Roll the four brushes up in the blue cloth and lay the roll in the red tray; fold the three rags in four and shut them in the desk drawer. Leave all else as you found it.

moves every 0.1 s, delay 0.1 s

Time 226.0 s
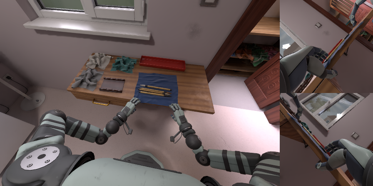C555 R547653323481568571482427566052t512508605i518572605m504572605r489572602e613609250 L493653331542568560461573444052t513493604i518428605m503429605r490428602e404614292 E510555

R502503511 L502502511502500499500
R502501512 L502500513
R502500513 L502501513
R501500510 L501500510
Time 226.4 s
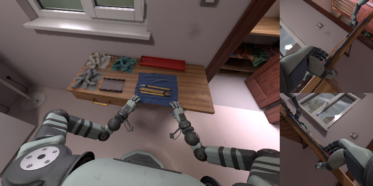C555 R548655329480564574483423562052t512508605i518572605m504572605r489572602e611610252 L494654337544564563463577447052t513493604i518428605m503429605r490428602e406615293 E510555

hold
hold
hold
L500500499
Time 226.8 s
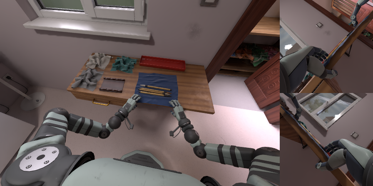C555 R548655331480564574483424562052t512508605i518572605m504572605r489572602e611610254 L495654339544564563463577447052t513493604i518428605m503429605r490428602e407614294 E510555

R500501499 L500502499
R500503499 L500503499
R500504499 L500504499
R500504499 L500504499
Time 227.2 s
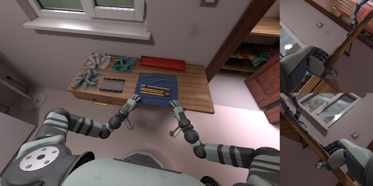C555 R549656331480564574483424562052t512508605i518572605m504572605r489572602e611610254 L495655339544564563463577447052t513493604i518428605m503429605r490428602e407614294 E510555

R499503499 L500504499
R499503499 L500503499
R499502497 L499502498
R499502496i500499500 L499501496
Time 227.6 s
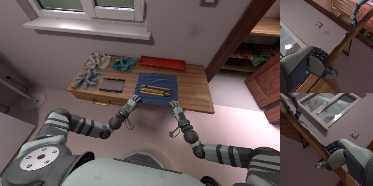C555 R548657331480564574484423562053t512508605i518573605m504573605r489572602e610611254 L495657339544564563463577447053t513493604i518428605m503428605r490428602e408615294 E510555

R499501495 L499501496
R499501495i500497500m499497500 L500501496i500502500
R499501494 L499500495m500502500
R499501495 L499500495i500503500
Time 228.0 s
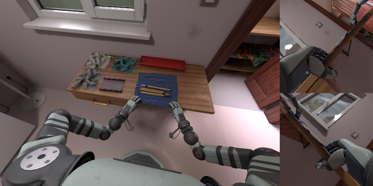C555 R548657329480564574484423562054t512507605i518574605m503574605r489572602e610611254 L494657338544564563463577448054t513493604i518426605m503427605r490428602e408616293 E510555

R500501496i500496501m500496501 Lm500503500
Li500503500
Li500504501
Ri500495500m500495500
R499501499500500499500t500501500i500499500m501496499r500498500 L500500499500500500500t500497500m500503500r500502500
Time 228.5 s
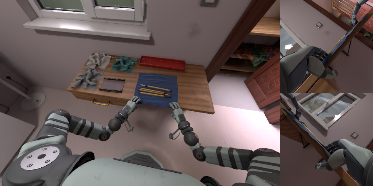C555 R548657328480564574484423562053t512507605i518573606m503573606r489572602e610612253 L494657337544564563463577448053t513493604i518427605m503427605r490428602e408616293 E510555

R499500501502500500500t500502500i500497500m501495499 L501499500502500499500t500496500i500501500m500501500r500504500
R499498503505501501500t500504500m500495500r500496500 L503497501504500497500t500489500i500505500m500503500r500504500
R500497504506501501500m500495500 L502495502505500496500t500497500i500501499r500502500
R501496504507500501500t500504500i500497500m500495500r500496500 L500494503505500496500t500498500i500503499m500505500r500503500
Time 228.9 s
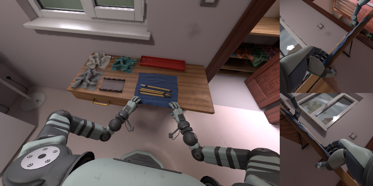C555 R548657329480560577485420558048t512510605i518571606m503570606r489569602e609613253 L495656337546560565465580451044t513487604i518430606m503430605r490432602e409617293 E510555

R501495503506500502500t500504500m500496500r500496500 L499495503505500496500i500505500m500505500r500503500e501505496
R501495502506500502500t500504500i500497500m500496500r500496500 L499496502505500496500t500495500i500503500m500501500r500504500e500507494
R501496500504500501500t500504500i500495500m500496500r500496500 L499497501504500498500t500500501m500501500r500501500e500506494
R501497499503500501500t500504500m500496500r500496500e499504495 L499496500503500498500t500497500i500503500m500504500r500503500
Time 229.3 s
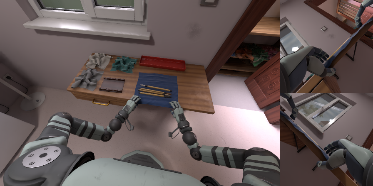C555 R548655331479554582486416552040t513514605i518568606m503565606r489565602e607615254 L495655339549554569469584456039t513486604i518434605m503434605r490435602e409619291 E510555

R501497499503500501500t500504500i500494500m500496500r500496500e500504494 L499497499502500498500t500497500i500505500m500505500r500505500e498504495
R501497498503500500500t500503499i500496499m500498499r500496500 L499498499502500499500t500495500m500505500e498504494
R501497499503500500500t501512497i500492498m500495498r500497500 L499498499502500499500t500496500i500505500m500505500r500505500
R500498499t500502500i500496500m500497500r500497500e499503496 L499497499502500498500t500496500i500504500m500505500r500505500
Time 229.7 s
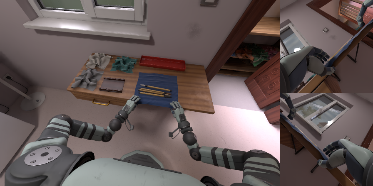C555 R549654330478549584487413548028t513519604i518561605m503560605r489559602e607617252 L494653339550550571471587459030t513481605i518439605m503439605r490440602e409621289 E510555

R500498499502500501500t500502501i500497501m500496501r500497500e500504494 L499497499502500499500t500496500i500504500m500505500
R501497498t499500501i500497501m500497501r500496500e500503495 L499497498502500499500t500496500i500504500m500505500r500504500
Rt500503500i500495500m500496500r500496500e500501497 L499498498t500496500i500504500m500504500r500503500
R500498498t500505499i500495499m500498499r500495500 L499499498t500496500i500504500m500504500r500504500e498502496
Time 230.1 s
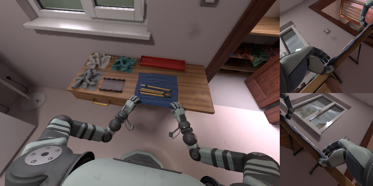C555 R549653330478547585488412546021t513523604i518556606m504556605r489556602e607618250 L494652339551547572473588461021t513477605i518443605m503445605r490444602e409621289 E510555

Rt501514496i500492497m500496498r500494500 Lt499495500i500505500m500505500r500505500
R500499498t500501500i500497500m500497500r500497500 L499499498t499495500i500505500m500505500r500505500
R500498498t500500501i500498501m500497501r500496500 L499498499t500495500i500505500m500505500r500505500
Rt499499502i500499501m500497501r500494500 L498498499t500495500i500505500m500505500r500505500
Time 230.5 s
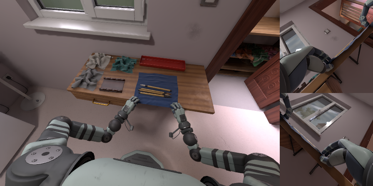C555 R549653330478547585488412546008t513530603i518549605m504551605r489550602e607618250 L494652338551547572473588461008t512471605i518450605m503451605r490451602e408622287 E510555

Ri500496500m500496500 Lt500495500i500505500m500505500r500505500
R500499498t500504500i500495500m500495500r500494500 L499499498t500495500i500505500m500506500r500505500
Rt500505500i500495500m500495500r500494500 Lt500495500i500505500m500506500r500505500
Rt500505500i500495500m500495500r500494499 Lt500494500i500506499m500506500r500505500
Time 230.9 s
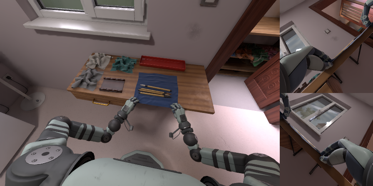C555 R549652329478547585488412546002t513531604i518545606m504546605r489543603e607617250 L494652338551547572473588461000t513466605i518455606m503457606r490457602e408621287 E510555

Rt500505500i500495499m500495500 Lt500493499i500507498m500505499r500504500
Rt500506500i500494498m500494500 Lt501487495i499509497m501506497
Rt500508499m500494499r501497499 Lt503474489i498515493m501510494
Rt501513496i499493498m500495498r501496498 Lt504466484i497520491m502513493
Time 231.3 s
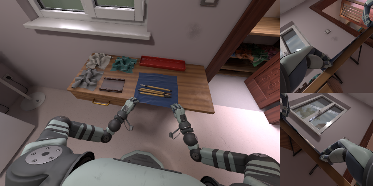C555 R549652330478547585488412545000t513532606i518543606m503543607r488541603e608617250 L494651338551547572473588462000t512465606i518457606m503458607r489460603e408621288 E510555

Rt502524490i498487495m501492495r501495498
Rt504532483i497481491m501489493r502494497 Lm503511494
Lt505474488i498517492m503510495
Lt504475489i498516493m502509495
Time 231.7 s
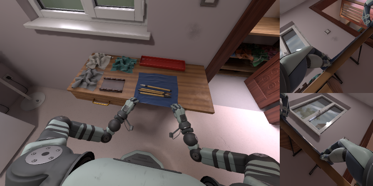C555 R549652330478547585488412545000t513534605i518543606m506542606r489540603e608617250 L494651339551547572473588462000t511463605i518457606m502459607r489461603e408621288 E510555

R500502500 Lt504477490i498516493
Rr501496498 Lt504482494i499513495m503507497
Lt503488496i500510496m502506497
R500498501497500499500 L500497500497500502500t502490497i499509497
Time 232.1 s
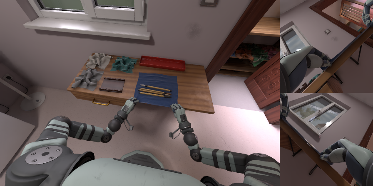C555 R550651330478547585488412545000t513534605i519542606m507542606r490540602e608617250 L494651339551547572473588462000t511463605i519456606m503459607r489461603e408621288 E510555

R500489502492500498500 L500488501493500505500t502489497
R500483504488500497500 L500482503490500507500t502488496
R501481506486500497500 L500483504488499508500t502486495i498509496
R500486506485500496500t503529486i497483492m497491495 L501487505487499509500t503485495i498510496
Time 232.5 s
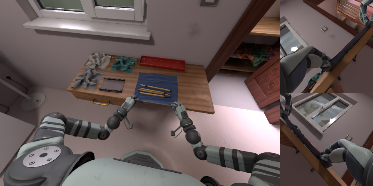C555 R549648330479556580486417554000t513534605i519542606m507542606r491536601e612611250 L494647339548556568468583454000t511463605i519457606m502459607r490461602e404616289 E510555

R500489506485501496500t502525489i497485494m497492496r499501500 L502488507486499509500t503484495i498511496
R500491507484502496500t502522490i498487494m498493496 L502490508486498509500t503483494i498512495m502507496
R500492507484503497500t503520492i498488495 L502492507487497509500t503482494i498513495
R500492507484504497500t504522491i499487494 L501493507487496508500t503481493
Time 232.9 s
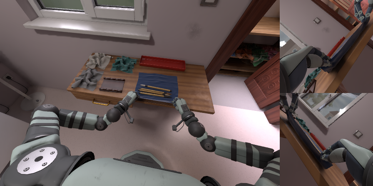C555 R550644333484574566483432572000t511535605i517542605m503542606r490536601e616601251 L494643341538574556459567438000t511463605i519456606m502459607r490461602e401606294 E510555

R500493507485504497500t504525489i500485493m501492496 L502492507486495507500t502480492i496514494m502508496e499477511
R500494507486504497500t504527487i498484492m502491495r500499500 L503493507487495507500t502479491e502475513
R500496506487504498500t505530485i499482491m502490495 L502495506489496507500t502478491i495514494m501508496e506473516
R500496506487504498500t505530485i499481491r501499500 L501496505490496507500t502477490i496516493e511474518
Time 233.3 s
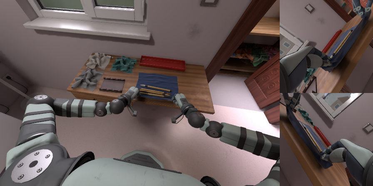C555 R550641336492588547486452587000t512536605i518542606m505542606r490536601e618592255 L495641345524588540457547423000t513462605i520456606m505459607r490461602e401597299 E510555

R500498506487503498500t503527487i497483492m498490495e493478523 L500497506489496506500t503476489i498518492m499510494e516475520
R501499506487504498500t503530485i497482491m497489494r500499500e489477528 L500499507488496506500t504474489i500519492e524478521
R501500507486504498500e485481530 L500500508487495507500t504473488i499520491e529481522
R502499508485505498500 L500499508486494507500t504472487m499511494
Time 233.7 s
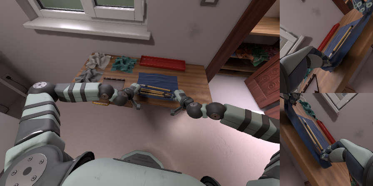C555 R551640339496595531490469595000t513536605i519543606m507543607r490535601e615583263 L496640347514595527458531415000t512463605i518455606m505458607r490461602e407586307 E510555

R502500508484506499500 L501499508485494506500t504471487i497520491
R502500508483506499500i497481491 L501500508485494506500t504470485i497520490m499512493
R502500508484505499500t503527486i497482492m498490494 L500501508485495507500t504469485i496521490
R502500508484505499500t502523489i497485493m497491495 L501500508486495506500t504469484
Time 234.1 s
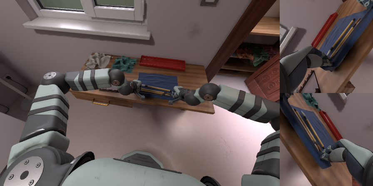C555 R551640342499600508497492600000t513536605i518543606m507543607r490535601e608576275 L496640350504600507464508407000t512462605i519456606m505458607r490461602e419580314 E510555

R502501508484506499500t502523490r500501500 L501500508486494506500t505469484m501512493e526485509
R501500509484506499500t501515494i498490496m498493497r500502501 L501500508486494506500i496522489e527483508
R501500507487504499500t501515494e481497516 L500499507489496505500e523484505
R501499503494502500500i496490496 L500500503494498502500
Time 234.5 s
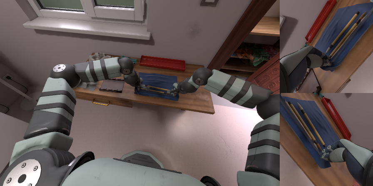C556 R552641345499599488505512599000t513536605i521542606m502541606r490536601e599572284 L496640353497599488471488405000t511461605i519455606m502459607r490461602e430574317 E510555

hold
hold
L499499499
Rt501519493i498487495m500494497r500499500
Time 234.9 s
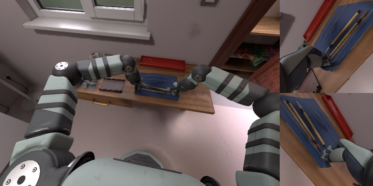C555 R552641346498598482507518598000t513536605i518543606m504541606r490537602e597572285 L497640354496598483473482405000t512460605i520456606m502459607r490461602e433571318 E510555

Rt502523490i498485493m501493495r500499499 B502500500
R500500499t503525488i498483492m501492495 B510500500
Rt503527487i498481491m501491495r500499499 B522500500
Rt503530485i497479490m500489494 B532500500
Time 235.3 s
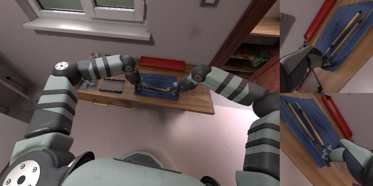C555 R552640346499599483507517598000t513537605i518544606m504541606r490536601e597572286 L497640355496598483473483405000t512460604i520456606m502459607r490461602e433572318 E510555

Li495521490 B534500500
B528500500
B516500500
hold
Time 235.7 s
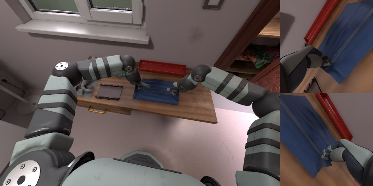C556 R552642345498598482507518598000t513537605i519544606m503541606r490535600e596572282 L496641353495598482473481406000t512460604i520456606m502459607r490461602e432571314 E510555

Ri496480490
hold
hold
hold
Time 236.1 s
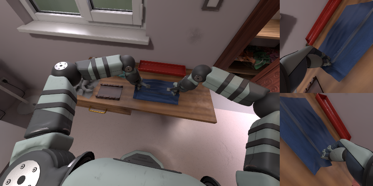C555 R552640346499599483507517598000t513538605i519544606m503541606r490535600e597572286 L497640354496598483473483405000t512460604i520456606m502459607r490461602e432571319 E510555

hold
hold
hold
hold
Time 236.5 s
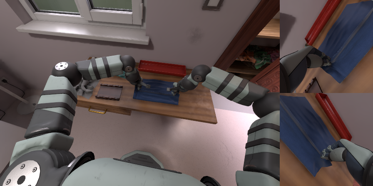C556 R552641345499598482507518598000t513538605i519544606m503541606r490535600e597572285 L497640354495598483473482405000t512460604i520456606m502459607r490461602e432572317 E510555

hold
R500500500499500500500 L500500500499500500500
R500502502496501500500 L501502502496499501500e510496502
R500503503492502501500 L501503504493498502500e516490502
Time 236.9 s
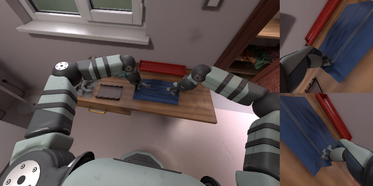C555 R552641346498598481507519598000t513538605i519544606m503541606r490535600e596572285 L497641354495598481473481406000t512460604i520456606m502459607r490461602e433572318 E510555

R500505504490502501500t502522490i497484493m501491496e483496512 L501504505491498503500e520490502
R500505504490502501500t501514495i497488496m500494497r500501501e480493513 L500505505490498503500e521494502
R500505504490502500500t501514494e479495512 L500506504490498503500e522498502
R500507503490501501500e478498512 L500508503490499503500e521501501
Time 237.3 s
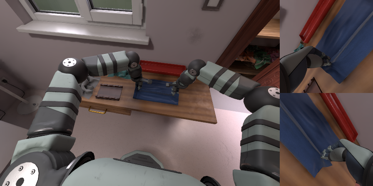C556 R552643347496595469509531595000t513537605i518544606m504541607r490536601e590570289 L497642356492595470476469408000t512460604i520456606m502459607r490461602e440568318 E510555

R500508503490501501500e476497512 L500508503490499502500e524502501
R501509503490501501500e474497512 L500508503491499502500e524502500
R501506501 L499505501495499502500e517500499
R501501499498500500500
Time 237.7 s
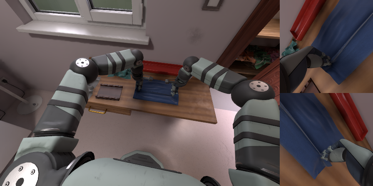C556 R552647349494588454510547588000t512537605i517543606m502541606r490536601e581568294 L497646357490589455480454414000t512460604i520456606m502459607r490461602e449568319 E510555

L500499498500500500500
Rt502517494i499487495
Rt502520492i499486494m502494496
Rt502515494i500488495m502495497
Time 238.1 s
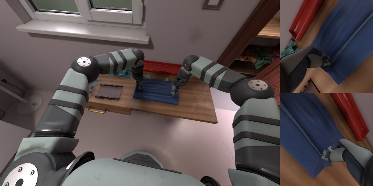C555 R552646349494588453510547588000t512537605i516544606m502541606r490536601e580568295 L498645357489588454480453414000t512460604i520456606m502459607r490461602e450567319 E510555

R500500499t502518493i500486495m502494497
Rt501515494i498488495
hold
hold
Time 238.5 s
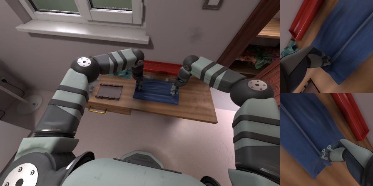C556 R552646349494588453510547588000t514537605i520543606m504541607r490536601e580568294 L497646357489588454480453414000t512460604i520456606m502459607r490461602e450567318 E510555

hold
hold
hold
hold
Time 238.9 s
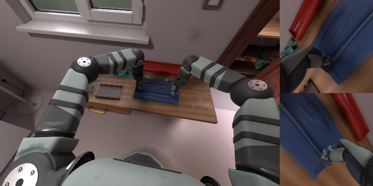C556 R552646349494588453510547588000t513537605i518544606m504541607r490536601e580568294 L498646357489588454480453414000t512460604i520456606m502459607r490461602e450567318 E510555

hold
hold
hold
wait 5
Rt500514495i499489496m500495497r500501500 Lt505474487i496519491m502510494r500499500
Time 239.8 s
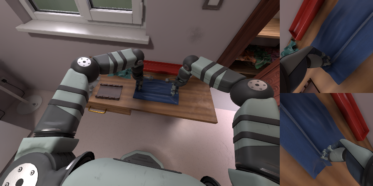C556 R552646349494588453510547588000t513537605i518544606m504541607r490536601e580568294 L498646357489588454480453414000t512459604i520456606m502459607r490461602e450567318 E510555

Rt500504498i499497498m499502498r499508501 Lt503488494i497509496m501501497r499493501
Rt499491499i499508499m499512500r499513501 Lt501509500i499494499m500490499r499482502
Rt499485499i499514500m500515499r499518501 Lt501519500i499486500m499487498r499483500
Rt500485499i499515500m500513500r500514500 Lt502522501i499484500m500486499r501489499
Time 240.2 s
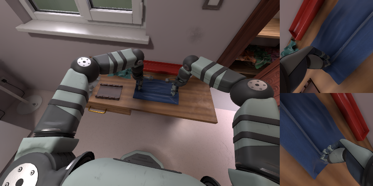C556 R552646349494588453510547588000t513534605i518545606m503545605r489543602e580568295 L497646357489588454480453414000t511460604i519455606m503454606r489454604e450567318 E510555

Rt500491500i500509500 Lt501515500i499490499m500492499r501495498
R499499499r501504500 Lt500506500i499498499
Ri500500499 Lt500501500r500499500
Lt500499500m500501500
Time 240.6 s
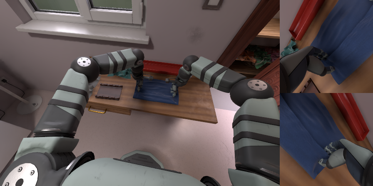C556 R552646349494588453510547588025t513521604i518558606m503558606r489557602e580568295 L497646357489588454480453414026t513480604i518442605m503442605r490442602e450567318 E510555

hold
hold
R500498504501500500500 L500497505
R501495510502500500500 L501494510501501500500
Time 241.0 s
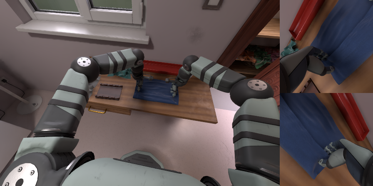C556 R552646349494588453510547588025t513521605i518558605m503558606r490558602e580568295 L497645357489588454480453414024t513479604i517442605m503443605r489442602e450567318 E510555

R501492512504499499500 L503491511504502499500
R500489510506498499500 L504488509506503498500
R499486506509497499500 L502486505509503498500
R498485502511496499500 L502485502511504497500
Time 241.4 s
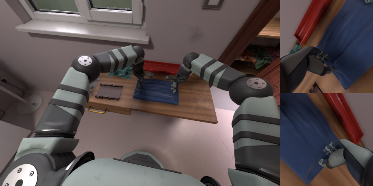C556 R553642354496591459509541591025t513521605i518558605m503558606r490558602e579566295 L499642362490591460476459412024t513479604i517442605m503443605r489442602e452565318 E510555

R497484500512496499500 L502485499512504496500
R497485499512496500500 L502485499511503496500
R498490499508498500500 L502491499507502498500
L501496499
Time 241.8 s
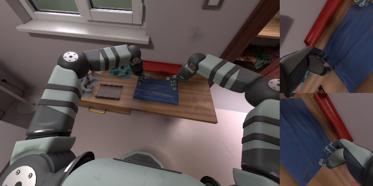C555 R552636355499597475504525597025t513521605i518558605m503558606r490558602e586563291 L500636364492597476470475408024t513479604i517442605m503443605r489442602e444561318 E510555

hold
hold
hold
Lt512496500i501490501m500495502r500499500
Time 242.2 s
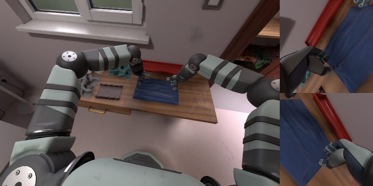C556 R552636355499597476504524597025t513521605i518558605m503558606r490558602e587562290 L500636364492597477470476408024t513479604i517442605m503443605r489442602e443561317 E510555

Lt533479493i502468497m500481504r499490502
Lt541463481i504449485m500454498r498473501
Lt529452468i504455480m500443485r497450488
Lt501451462m501454479r497453482
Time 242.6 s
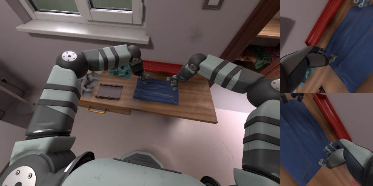C556 R552636355499597476504524597025t513521605i518558605m503558606r490558602e587562290 L500636364492597477470476408034t545461599i520410602m503420609r488430605e443561318 E510555

Lt491468474i501490492m501478486
Li501493493m500491492
Lt495495496m500495495r500493493
Lt497498500
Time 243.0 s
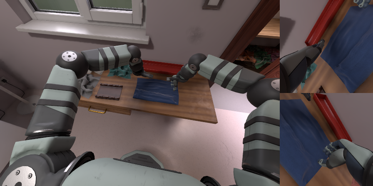C556 R552636355499597476504524597025t513521605i518558605m503558606r490558602e587562290 L500636364492597477470476408023t550415562i522383585m504375590r485383587e443561318 E510555

Rt512505500i501510501m500504501r500501500
Rt533521493i502532497m500522503r499510502 Lm500499499
Rt542537480i504551485m500548497r498529501
Rt529548468i504547479m500557485r497549489
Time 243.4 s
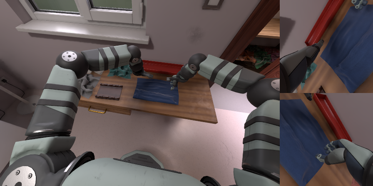C556 R552636355499597476504524597032t537532602i519580605m503573609r489565604e587562290 L500636364492597477470476408024t547413562i523380582m504371586r485379582e443561318 E510555

Rt501549462i503529481m500544479r497546482
Rt491532475i501512489m500520486
Rt489516488m501507494
Rt495504498i500503496m501505495r499507493
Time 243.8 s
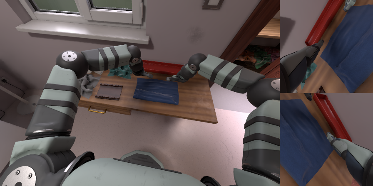C556 R552636355499597476504524597024t551584563i522617586m503625590r486615588e587562290 L500636364492597477470476408025t547413562i523380582m504371586r485379582e443561318 E510555

R499500498501499500500t496501501r499506494 L499500497501500499500
R497504491506498500500m500501498 L499504490506501498500
R494508482511498500500t499501500m500500499 L498509482511502496500
R491509478514498500500m500501499 L498511478513503495500
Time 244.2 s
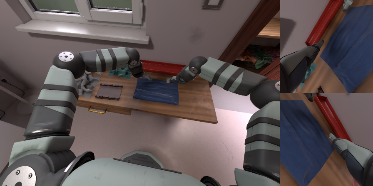C556 R552637354499598479503521598024t547587563i522618585m504628587r485621582e589563289 L500637362493598480469479407025t547413562i523380582m504371586r485379582e440561317 E510555

R490510479515497500500m500501499 L499511478514503495500
R490511481514497500500t501500500 L501512479514503495500
R491512482514497500500t500500499 L501514480513503495500
R491512483514497501500 L502513481513503494500
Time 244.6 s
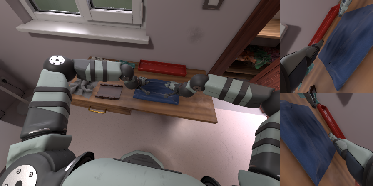C555 R547642346500600503498497600024t548587563i522618585m504629586r485622582e598567284 L500642353501600503464503407025t547413562i523380582m504371586r485379582e431564317 E510555

R490512484514497501500t498501500 L503513482513503494500
R489512485515498501500t499501500 L504513482513502494500
R488511486515498501500t496501500 L505512483513502494500
R490511488513498501500t498500500 L505511486512502495500
